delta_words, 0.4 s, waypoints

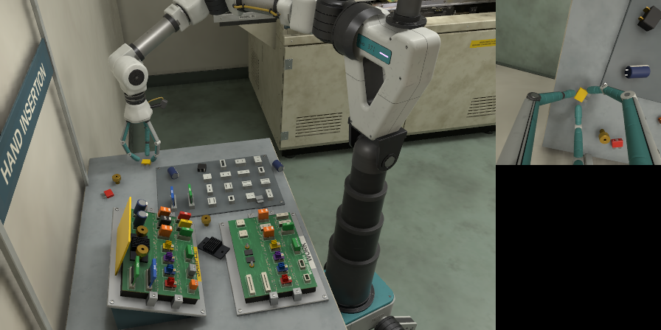R -333 873 1176, 0 100 0, -7 0 -100, 31, tips 0 -13 199, 23 14 199, -23 13 199. Base. Camera 892, 0 61 79, 100 1 0

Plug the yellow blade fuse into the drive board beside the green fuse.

R left 1 down 14 tipaway 0 open 1t500500500i500500500m500500500 B500500500
